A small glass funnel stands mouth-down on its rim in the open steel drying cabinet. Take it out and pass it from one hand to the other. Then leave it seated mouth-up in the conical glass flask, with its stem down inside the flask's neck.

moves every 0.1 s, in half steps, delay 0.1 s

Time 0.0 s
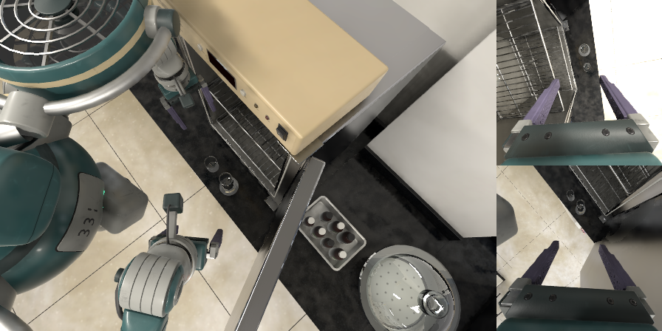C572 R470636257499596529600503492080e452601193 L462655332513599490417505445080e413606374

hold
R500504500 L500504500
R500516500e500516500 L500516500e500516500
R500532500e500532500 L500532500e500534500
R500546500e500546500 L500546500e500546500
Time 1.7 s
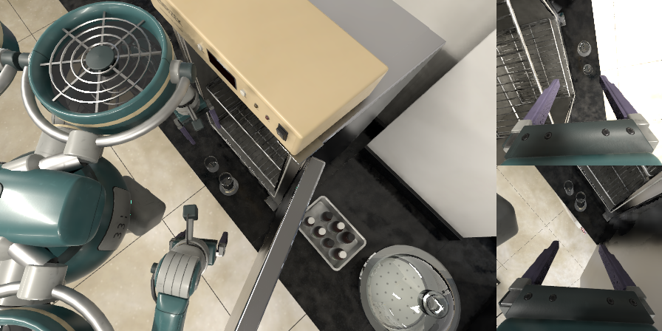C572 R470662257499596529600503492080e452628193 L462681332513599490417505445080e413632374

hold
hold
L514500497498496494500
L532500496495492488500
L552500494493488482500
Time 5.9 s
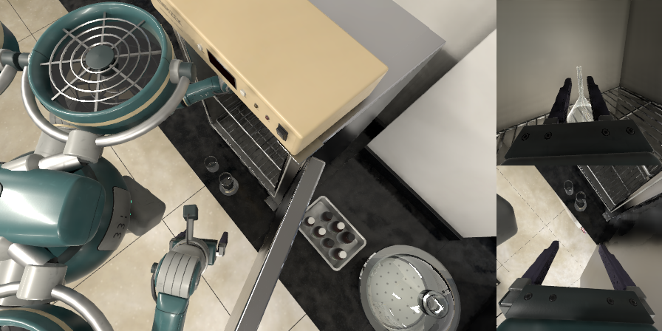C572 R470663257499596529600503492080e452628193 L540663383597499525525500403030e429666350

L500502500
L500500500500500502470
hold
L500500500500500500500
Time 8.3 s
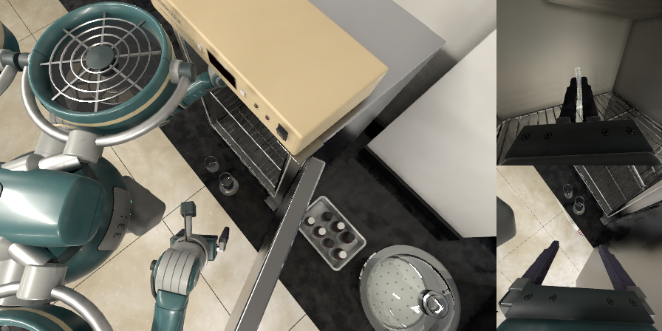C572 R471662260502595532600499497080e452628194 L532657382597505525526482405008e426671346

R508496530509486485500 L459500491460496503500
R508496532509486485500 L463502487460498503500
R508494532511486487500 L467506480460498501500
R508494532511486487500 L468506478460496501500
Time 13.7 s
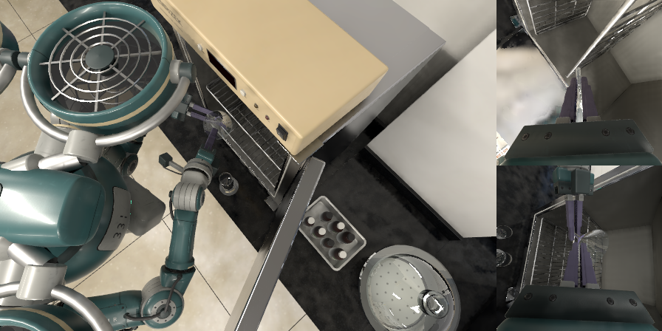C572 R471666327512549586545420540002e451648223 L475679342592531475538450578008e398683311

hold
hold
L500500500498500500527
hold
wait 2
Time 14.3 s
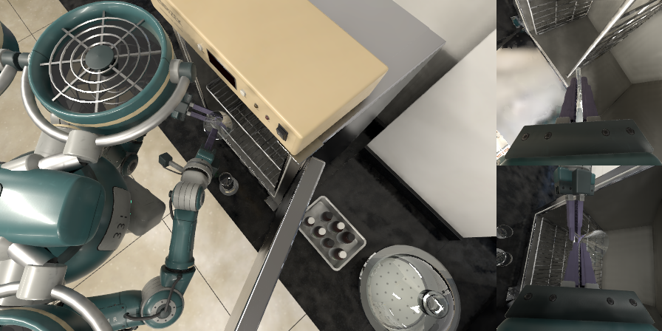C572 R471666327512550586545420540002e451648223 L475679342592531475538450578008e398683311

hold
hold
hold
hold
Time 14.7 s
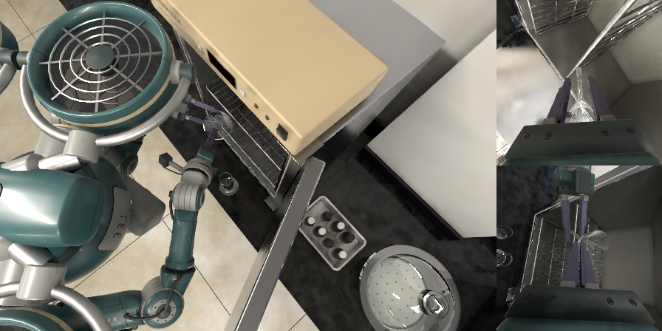C572 R471666327512549586545420540002e451648223 L475679342592531475538450578035e398683311

L494498502
L480494505
R498510496498500498500 L463492511
R495526488492498497500 L449494516498500498500
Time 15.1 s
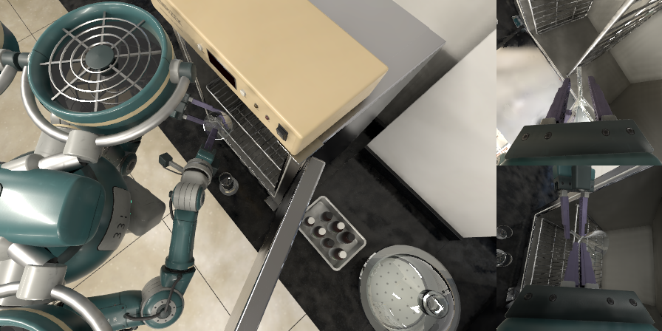C572 R471666327512549586545420540002e451648223 L473678342592531475538450578035e397682311

R493552478484496495500 L447502518
R490576469476494494500 L461510515
R489594459467494492500 L477512510
R491604451463494490500
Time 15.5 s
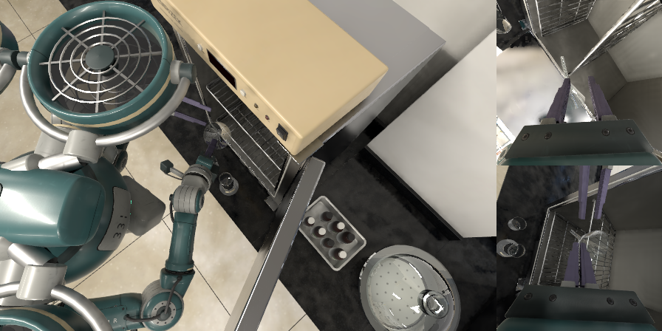C572 R469678322511560579541424551002e451649221 L463679346592530475538451579035e391681312

R494606448463494490500
R498602448463494490500 L500500500
R505586452463494490500
R507566461465494492500
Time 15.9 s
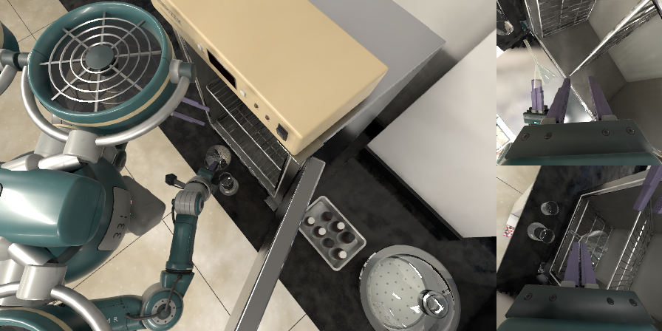C572 R468700312513578562533438571002e450651220 L463680346592530475538451579035e390681312

R506546474472494494500
R503528486480496495500
R503514492488498497500
R502504498494498498500
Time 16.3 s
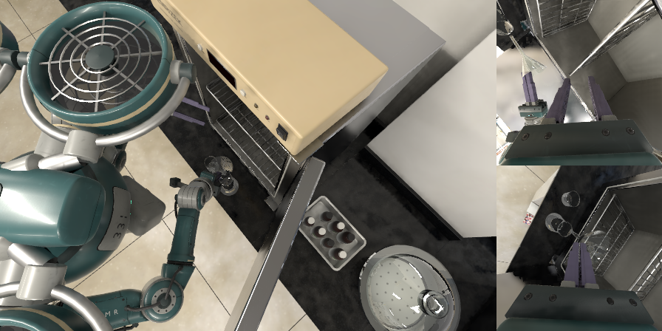C572 R469708307514587547528451582002e450649224 L463680346592530475538451579035e390681312

hold
hold
R498518498500500498500
R496538498
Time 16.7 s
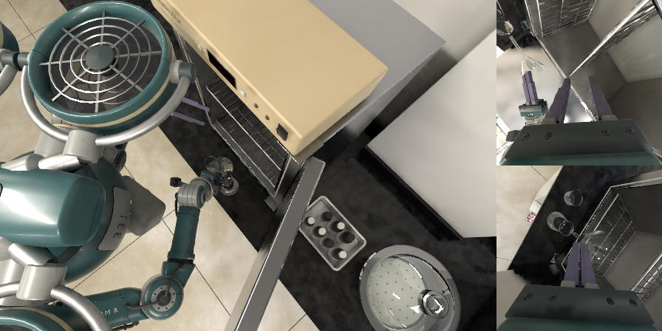C572 R470709306515588545527452583002e450649225 L463680346592530475538451579035e390681312

R494560496498500498500
R496572494498500498500
R496580494498500496500
R498580496498500496500
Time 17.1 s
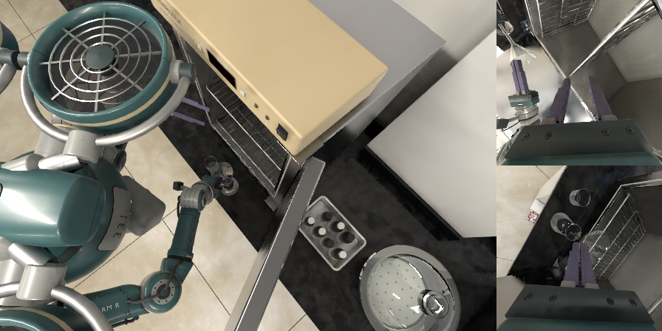C572 R469722305516588544527453584002e447654226 L463680346592530475538451579035e390681312

R498570498496500496500
R500554498
R500536500
R500522498
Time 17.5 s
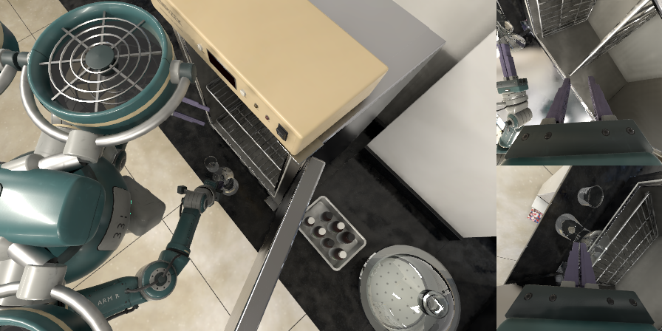C572 R468735305518589542526454585002e442659231 L463680346592530475538451579035e390681312

R500510500
hold
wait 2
R500502500
R500504500500502500533
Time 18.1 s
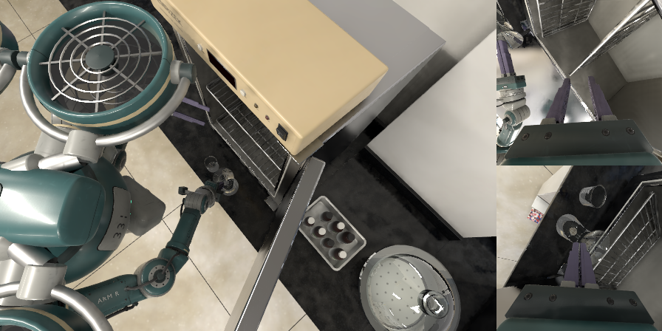C572 R468737305518589542526454585002e441660232 L463680346592530475538451579035e390681312

hold
hold
hold
hold
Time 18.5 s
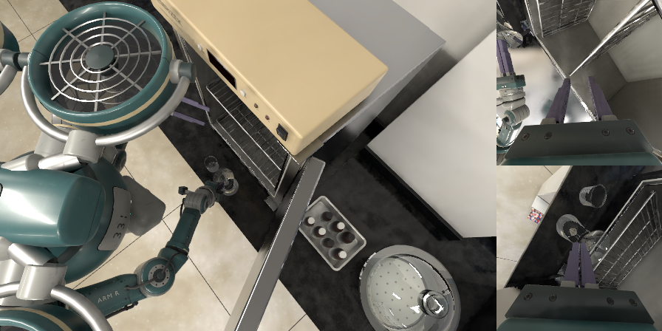C572 R468738305518589542526454585007e441661233 L463680346592530475538451579035e390681312

hold
hold
hold
hold
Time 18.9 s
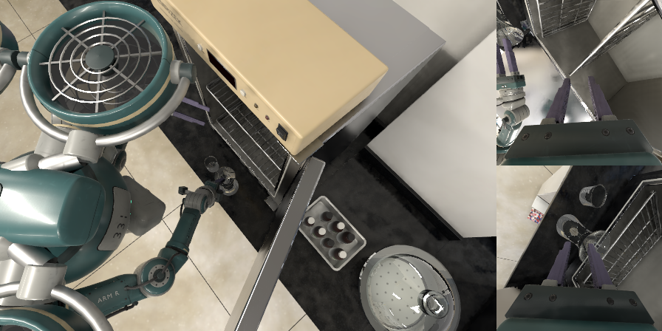C572 R468738305518589542526454585035e441661233 L463680346592530475538451579035e390681312

Re490512499
Re482522497
Re478526498
Re476524500
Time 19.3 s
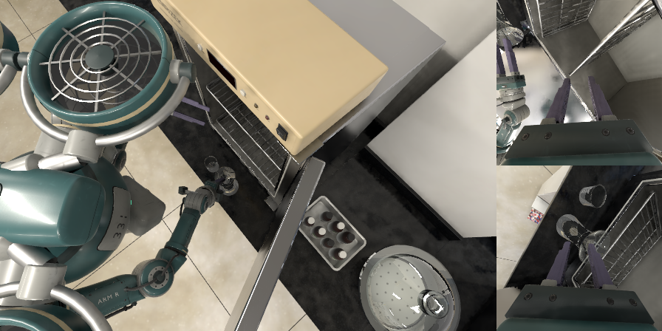C572 R468738305518589542526454585035e439663232 L463680346592530475538451579035e390681312

Re474522504
R500494496e480518495
R495478490e495512478
R493456480e507508459
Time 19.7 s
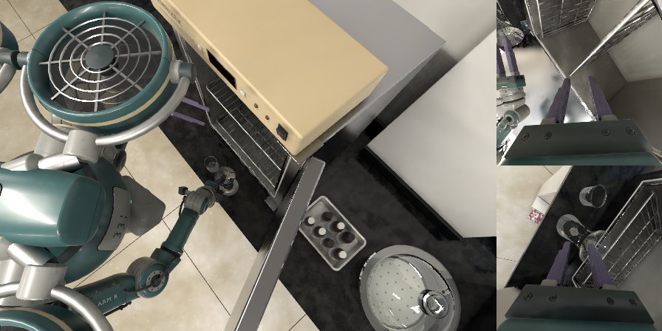C572 R468737305518589542526454585035e434667232 L463680346592530475538451578035e390681312

R488434471
R486420465 L500500500500498500500
R486416467
R488424471
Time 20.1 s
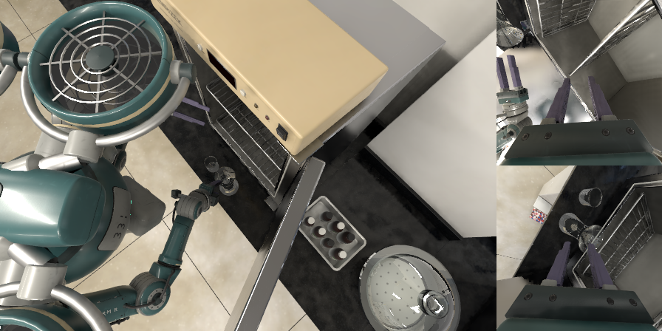C572 R466725299518589542526454585035e436668222 L463680346592530475538451579035e390681312

R491442479
R493462486
R496484496
hold
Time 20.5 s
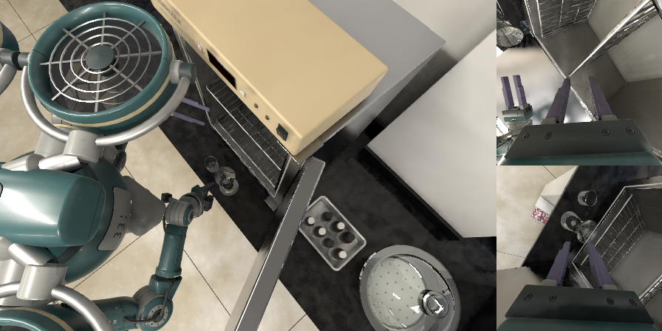C572 R464712295518589542526454585035e439665216 L463680346592530475537451579035e390681312

hold
R500500500
hold
hold
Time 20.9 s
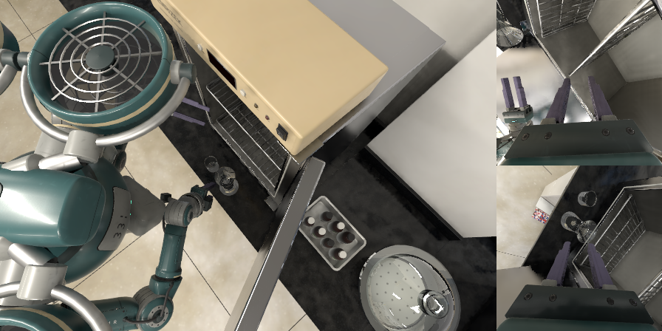C572 R464712295518589542526454585035e440665216 L463680346592530475537451579035e390681312

hold
hold
hold
hold
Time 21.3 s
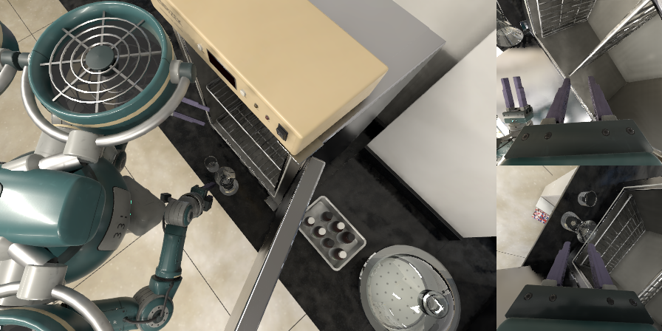C572 R464712295518589542526454585035e440665216 L463680346592530475537451579035e390681312

hold
hold
hold
hold
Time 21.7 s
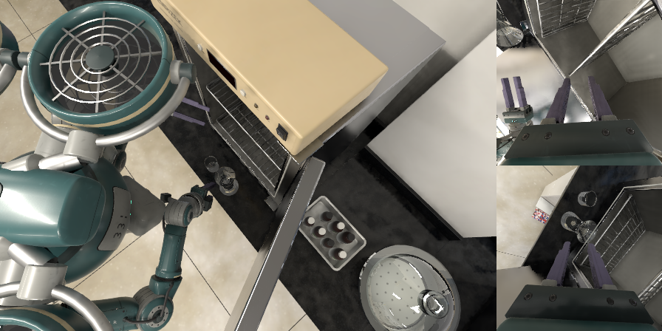C572 R464712295518589542526454585035e440665216 L463680346592530475537451579035e390681312

done
